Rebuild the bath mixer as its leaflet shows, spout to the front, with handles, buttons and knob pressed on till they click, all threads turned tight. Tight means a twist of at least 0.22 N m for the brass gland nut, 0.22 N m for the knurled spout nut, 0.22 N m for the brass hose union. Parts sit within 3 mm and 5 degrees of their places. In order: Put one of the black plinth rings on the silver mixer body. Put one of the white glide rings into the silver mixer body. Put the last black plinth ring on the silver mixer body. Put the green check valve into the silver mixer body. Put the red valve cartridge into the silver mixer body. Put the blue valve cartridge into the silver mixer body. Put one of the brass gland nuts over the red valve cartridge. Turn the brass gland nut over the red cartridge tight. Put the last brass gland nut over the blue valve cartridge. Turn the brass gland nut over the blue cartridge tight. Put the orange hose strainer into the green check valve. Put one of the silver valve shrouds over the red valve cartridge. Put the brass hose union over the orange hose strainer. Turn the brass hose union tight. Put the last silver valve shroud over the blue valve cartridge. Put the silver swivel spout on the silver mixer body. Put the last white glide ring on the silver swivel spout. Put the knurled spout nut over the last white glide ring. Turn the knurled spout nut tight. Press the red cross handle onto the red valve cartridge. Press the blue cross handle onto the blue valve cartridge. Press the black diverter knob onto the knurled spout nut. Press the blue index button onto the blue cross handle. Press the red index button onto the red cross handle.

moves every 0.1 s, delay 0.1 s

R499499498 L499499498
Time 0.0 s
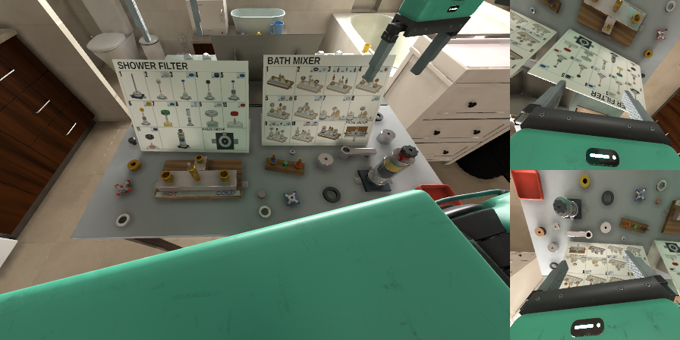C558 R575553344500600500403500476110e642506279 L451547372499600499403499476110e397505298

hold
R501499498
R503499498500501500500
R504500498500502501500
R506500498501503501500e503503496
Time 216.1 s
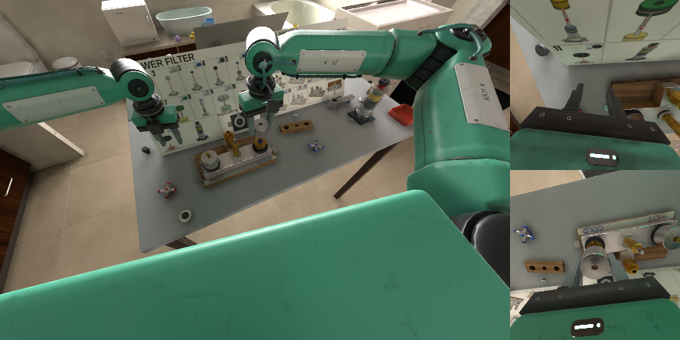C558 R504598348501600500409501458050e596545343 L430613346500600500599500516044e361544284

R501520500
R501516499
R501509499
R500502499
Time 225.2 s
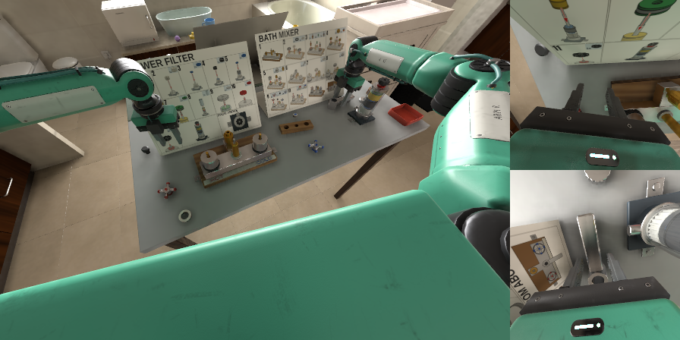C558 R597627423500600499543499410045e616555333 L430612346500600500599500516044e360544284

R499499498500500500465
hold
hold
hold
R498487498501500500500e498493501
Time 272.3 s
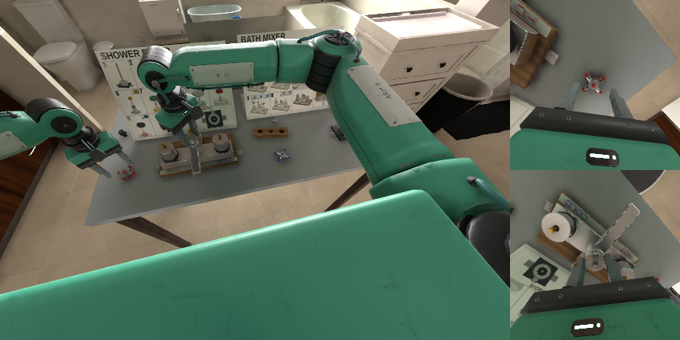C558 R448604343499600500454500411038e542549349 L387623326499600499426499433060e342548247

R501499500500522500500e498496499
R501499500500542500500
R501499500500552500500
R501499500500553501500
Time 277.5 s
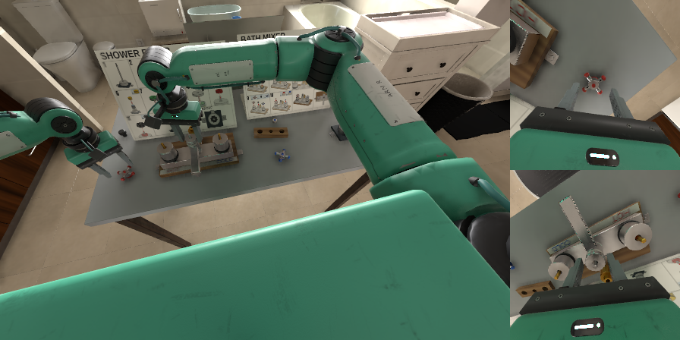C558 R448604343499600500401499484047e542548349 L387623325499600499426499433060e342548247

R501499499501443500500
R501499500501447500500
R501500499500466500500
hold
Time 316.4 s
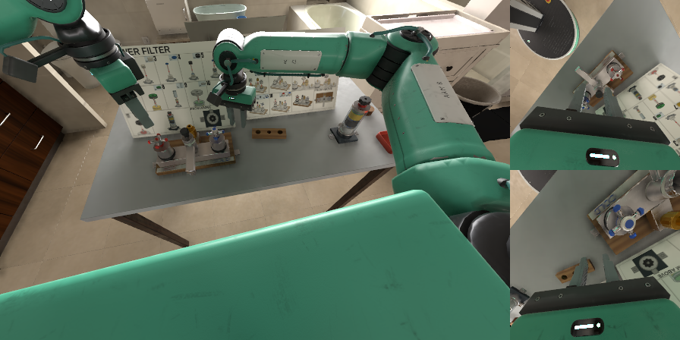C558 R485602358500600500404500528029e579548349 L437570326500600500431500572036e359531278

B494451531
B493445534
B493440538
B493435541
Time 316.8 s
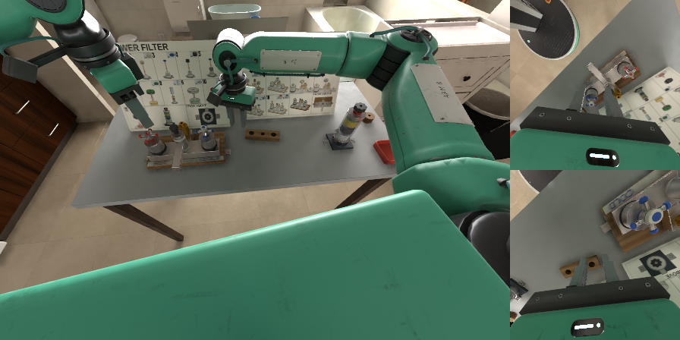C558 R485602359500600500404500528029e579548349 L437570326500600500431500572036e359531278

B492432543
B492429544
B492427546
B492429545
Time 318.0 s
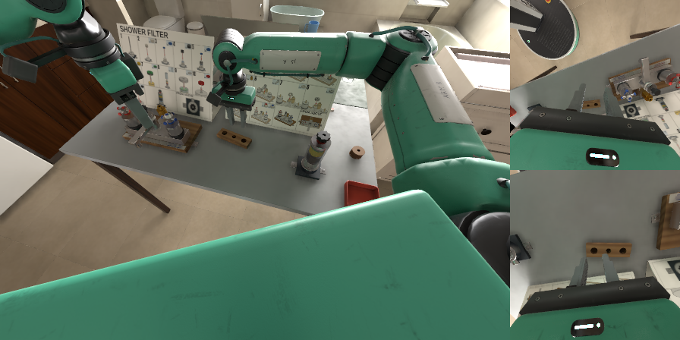C558 R485602359499600500404499528029e577548349 L436570326500600500431499572036e358531277

B495466522
B496473517
B498482511
B499491506
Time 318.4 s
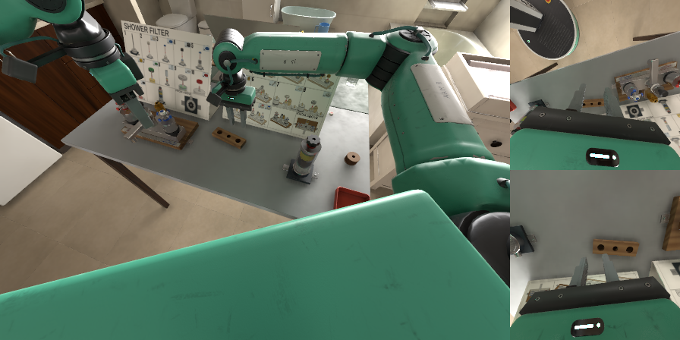C558 R485602359499600500404499528029e577548349 L436570326500600500431499572036e357531278

hold
hold
hold
hold
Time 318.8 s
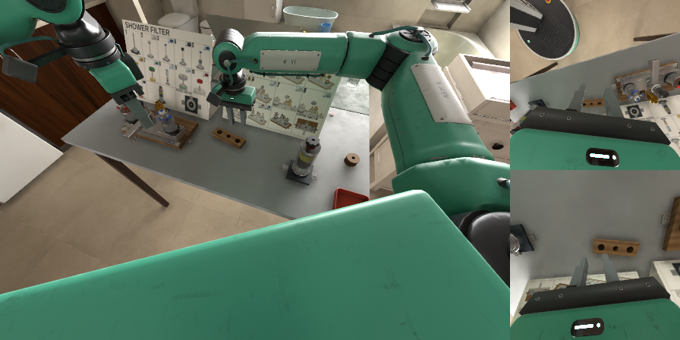C558 R485602358500600500404500528029e578548349 L436570326500600500431500572036e359531278

hold
hold
hold
R507488502500503500510
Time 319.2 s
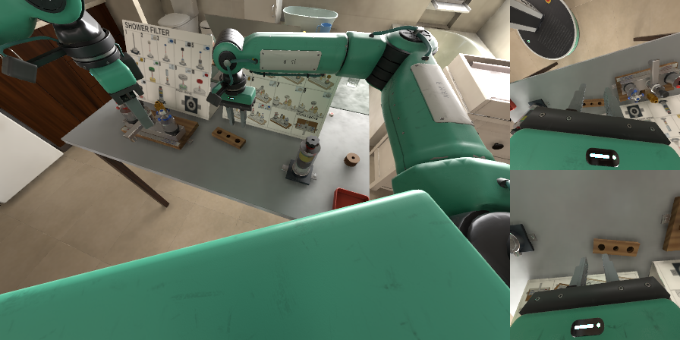C558 R485602358500600500404500528029e578548349 L436570326500600500431500572036e359531278

R514476505500506500500
R521463508499509501500
R527457510499511501500
R529452512499512500500
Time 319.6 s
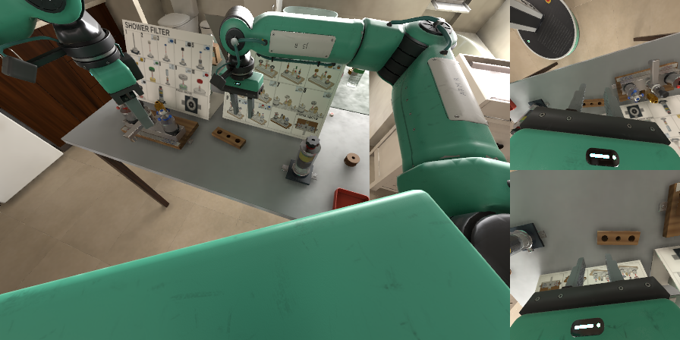C558 R491591361499600499407499537039e583544348 L436570326500600500431500572036e359531278

R529452511499513500500
R529452512499513500500
R532455513499513500500e519480489
R537461516499513501500
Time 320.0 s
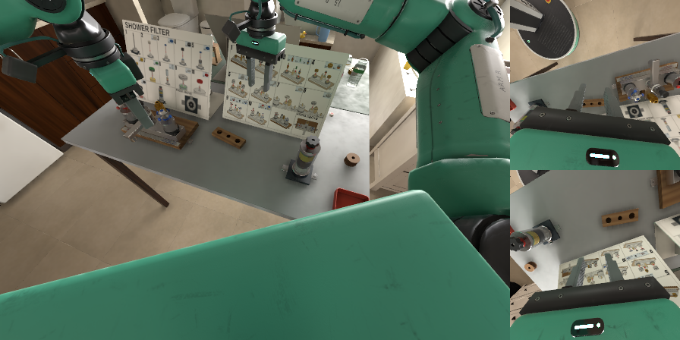C558 R506569368498600498417500556039e594533342 L436570326500600500431500572036e359531278

R542468518499514501500
R547479520499514501500e527491485
R550487521499513500500e529489482
R552494522499513500500e528496483
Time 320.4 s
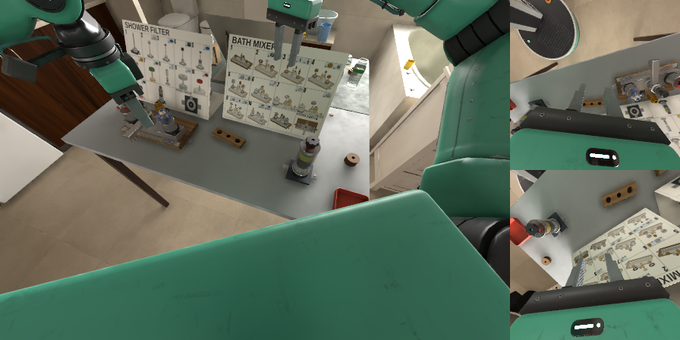C558 R522560375496600497428499570039e603530338 L436570326500600500431500572036e358531278

R552497522499513501500e526504486
R551499522500512501500e524508487
R552500522500512501500e521508488
R552500522500513500500e517506489
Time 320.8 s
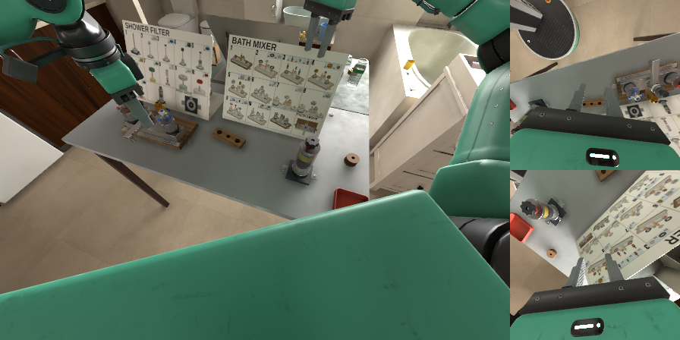C558 R547559386494600497444499583039e617531329 L436570326500600500431500572036e358531278

R552499523500513500500e514505491
R551499522500512500500e511505493
R551500522499513501500e509504494
R550505522499514501500e507505495
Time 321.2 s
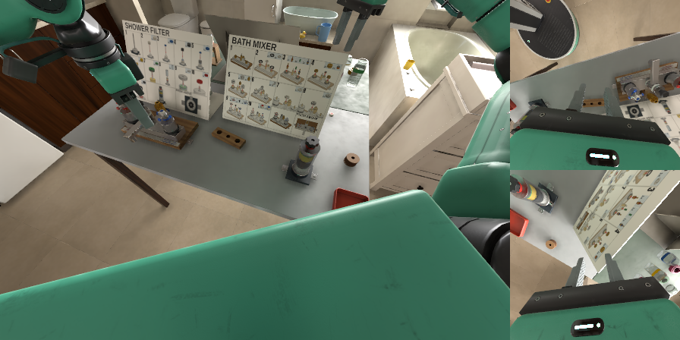C558 R569559396492600496461500592039e623533325 L436570326500600500431500572036e358531278

R547511521500514501500e507506495
R539526516500515500500
R528540512500516500500
R515551506501515501500
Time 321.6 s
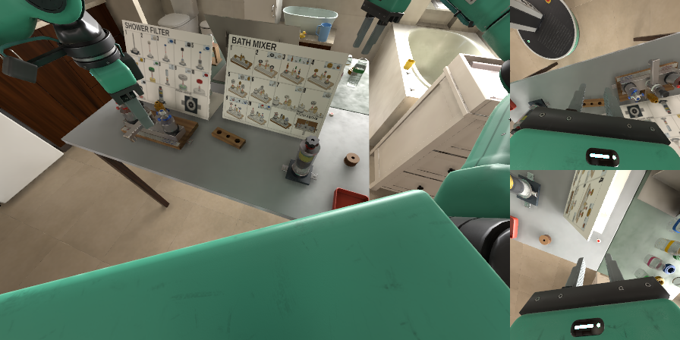C558 R585570404490599498482501598039e627538322 L436570326500600500431499572036e358531278

R505554502501514501500
R500555499500513501500
R499555499500512501500
R499556499501512501500
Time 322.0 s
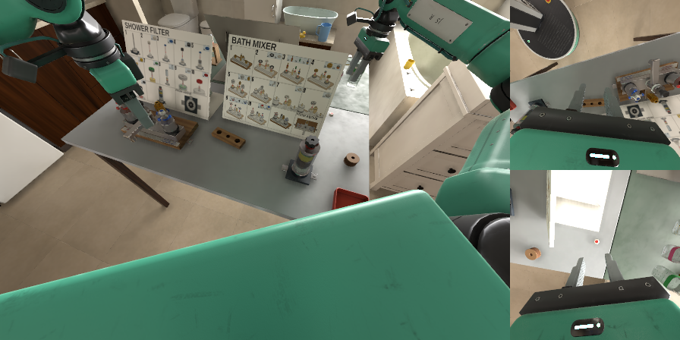C558 R587591405488599500499500600039e631545320 L436570326500600500431500572036e358531278

R499555499501513501500
R499553498500512501500
R499551499500511501500
R499538499
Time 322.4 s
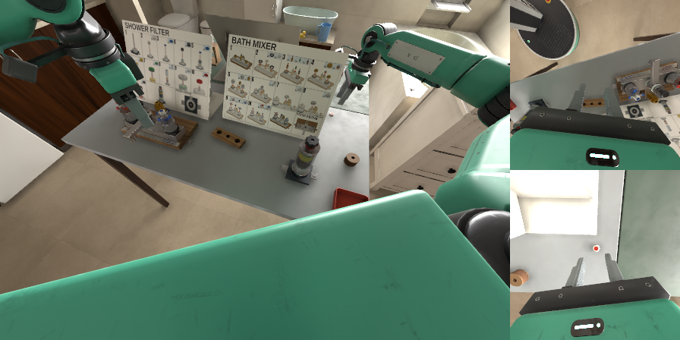C558 R587614405486599502517501598039e632553319 L436570326500600500431500572036e358531278

R499524499501502500500
R499510498
R499503498
hold
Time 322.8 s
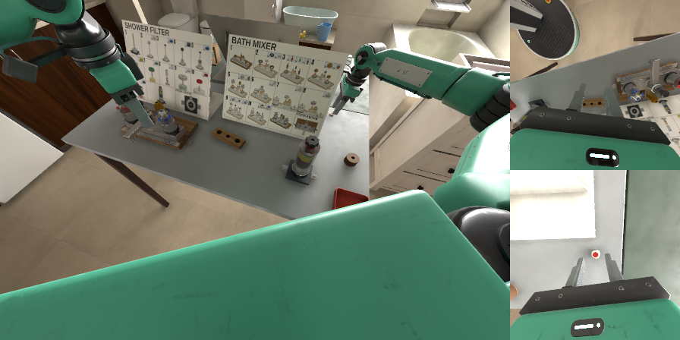C558 R586624405486599503521500598039e633557319 L436570326500600500431500572036e358531278

R500499499
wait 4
R498498498
hold
hold
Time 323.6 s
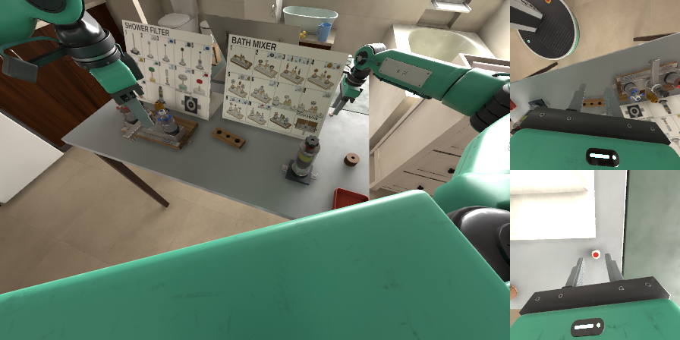C558 R586624405486599503521500598039e633557319 L436570326500600500431500572036e358531278

R499498499
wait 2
R498505500
R496512501
R497515501
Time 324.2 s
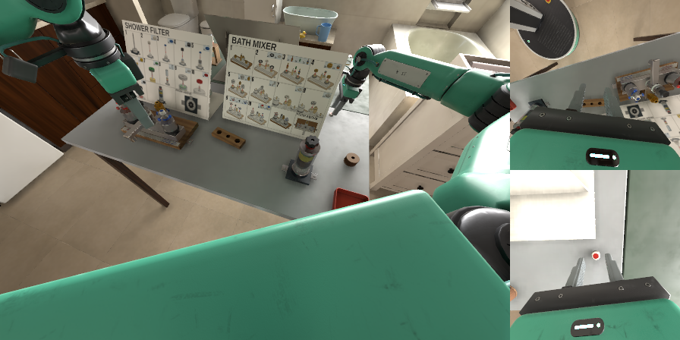C558 R586626405486599503521500598039e632558319 L436570326500600500431499572036e358531278

R498512500
R499506499
hold
hold
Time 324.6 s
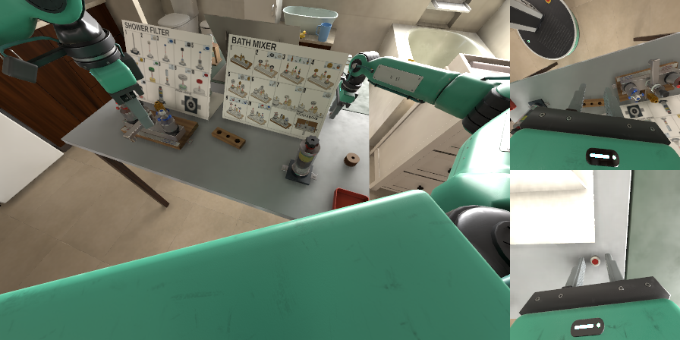C558 R585630406486599503521500598039e631559320 L436570326500600500431500572036e358531278

R499498499500500500461
hold
hold
hold
hold
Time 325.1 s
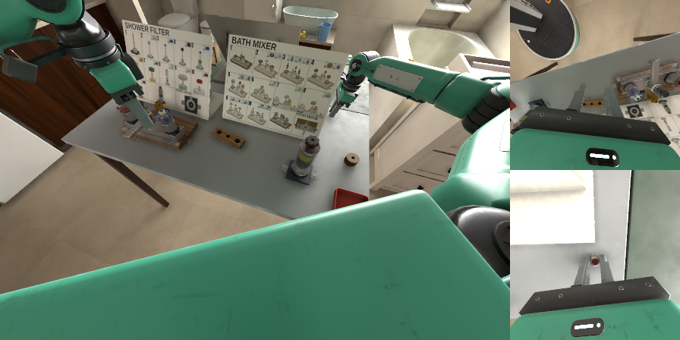C558 R585630406486599503521500598018e631559320 L436570326500600500431500572036e358531278

hold
R503487499
R509477499
R526476499
R542483495e512492488
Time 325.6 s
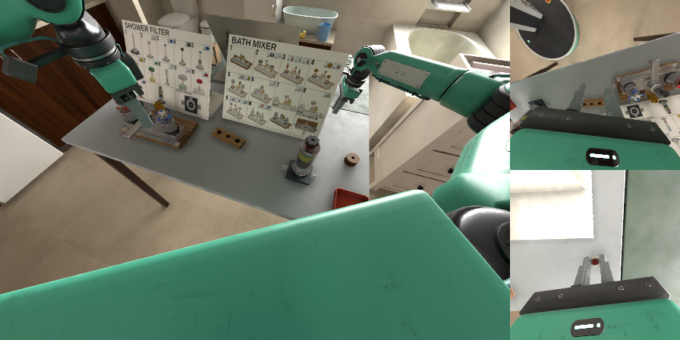C558 R588625406486599503521500598018e632558319 L436570326500600500431500572036e358531278

R540485480
R528484462
R513483450
R502483447
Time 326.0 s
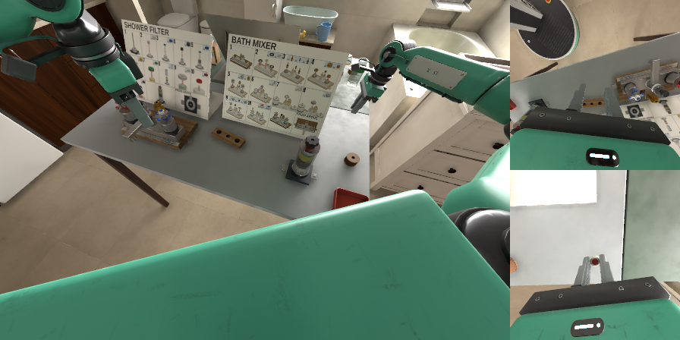C558 R603618395486599503521500598018e641555308 L436569326500600500431500572036e358531277

R496484446
R495484445
R494484445
R490485446499499500500
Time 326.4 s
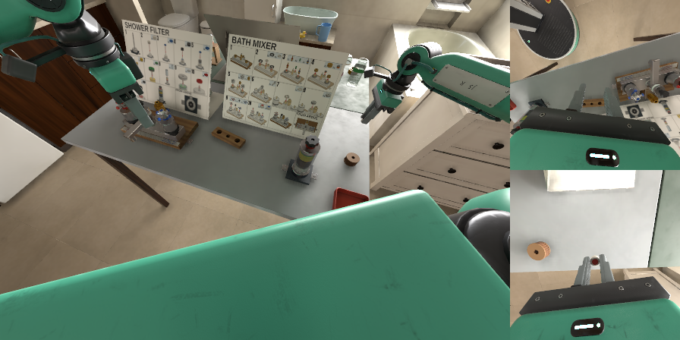C558 R602611373487599504521499598018e651555290 L436569326500600500431500572036e358531278

R477487455499491500500
R463490466500481499500
R452496485501471498500
R446500500501466497500
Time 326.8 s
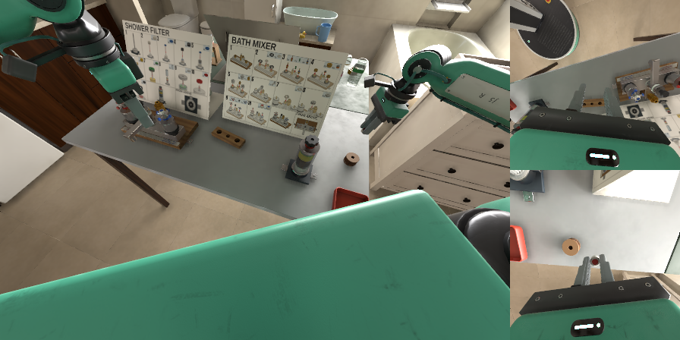C557 R591607357488599502503498600018e655555281 L436569326500600500431499572036e358531278

R445502509501465497500e477495552
R446503512502466497500e473494552
R446502513502466498500e469494553
R445503512502466497500
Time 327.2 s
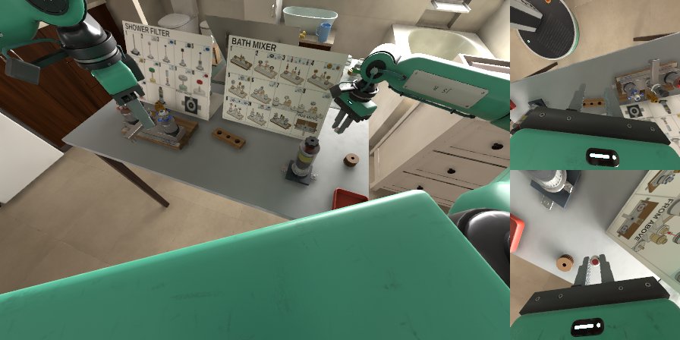C558 R569609361492600499453498588018e647554299 L436570326500600500431499572036e358531278

R446503512502467497500
R447503513502468498500
R448502513502469498500
R451502512502470498500e458497538
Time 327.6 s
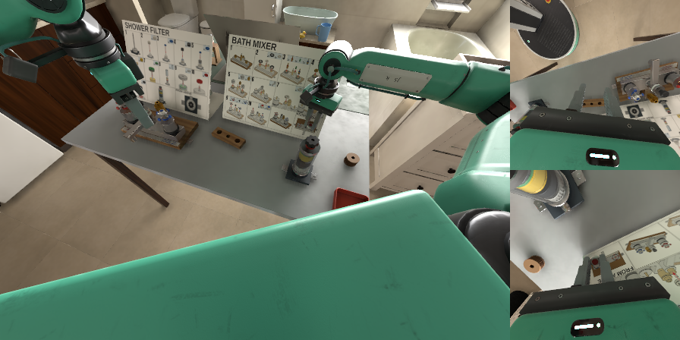C558 R546611366497600498417499556018e632553320 L436570326500600500431499572036e358531278

R462502508502477498500
R476501505501485499500
R489500502501492500500
hold
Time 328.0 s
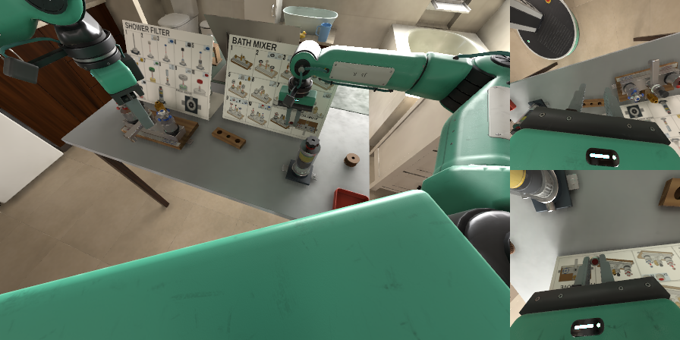C558 R532612370500600500404500528018e617552333 L436570326500600500431500572036e359531278

hold
hold
hold
hold
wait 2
